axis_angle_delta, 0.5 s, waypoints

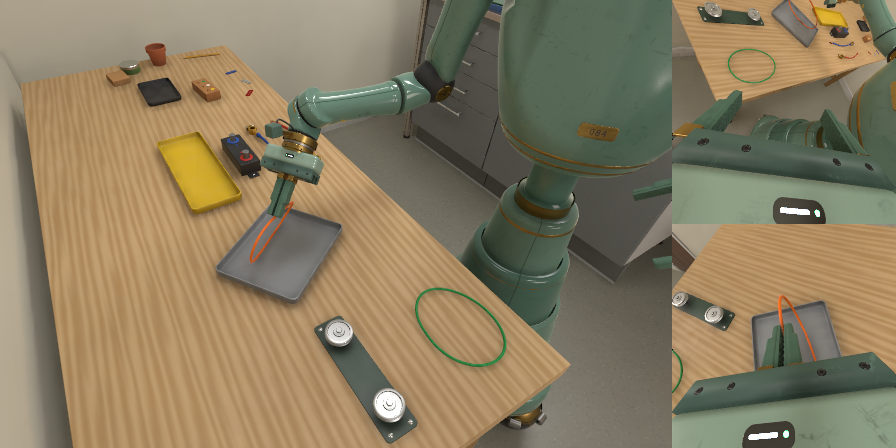R 335 -521 131, 75 -6 -66, -8 -100 0, 3. L 283 92 244, 1 -81 -59, -93 -22 29, 110. Camera 880 -214 676, -69 -23 -68, -33 94 2

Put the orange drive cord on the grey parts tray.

right position: 0.4 5.3 -7.7; rotation: 0.04 1.00 0.06 1.5; gripper: 0.0
left position: 0.0 0.0 0.0
